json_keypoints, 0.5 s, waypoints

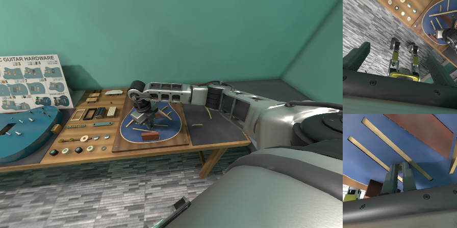R 463 -132 37, -6 -9 -99, 35 -94 6, 11. L 458 159 497, 0 0 -100, 0 -100 0, 110. Base. Head -31 46. Camera 109 -41 491, 59 -35 -72, -51 -86 0
{"right": {"points": [469.8, -121.4, 156.8, 457.7, -117.3, 36.5, 468.4, -146.1, 38.4]}, "left": {"points": [458.0, 159.3, 616.6, 458.1, 94.3, 496.6, 458.1, 224.3, 496.6]}, "base": [0.0, 0.0, 0.000], "head": [-0.539, 0.810]}

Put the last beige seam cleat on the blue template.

{"right": {"points": [462.5, -133.1, 156.0, 458.9, -123.4, 36.1, 465.9, -142.2, 36.0]}, "left": {"points": [458.2, 158.9, 616.6, 458.3, 93.9, 496.6, 458.3, 223.9, 496.6]}, "head": [-0.537, 0.808]}
